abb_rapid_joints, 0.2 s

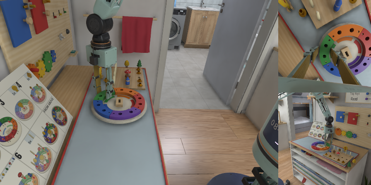R joints 26 59 93 0 28 -80, 784 -374 56, 0 0 -100, -81 58 0, 58. Torso joints 160. Base. Camera 669 435 557, -7 -85 -52, -100 5 6
MoveAbsJ [26.3,58.7,93.0,-0.2,28.3,-80.4], vmax, fine, tool0;
g_MoveTo 57.6;
Set_torso [159.7];
Set_base [0.0,0.0,0.0];

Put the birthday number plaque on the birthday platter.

MoveAbsJ [26.3,58.5,93.1,-0.2,28.5,-80.4], vmax, fine, tool0;
Set_base [-0.2,0.0,0.0];
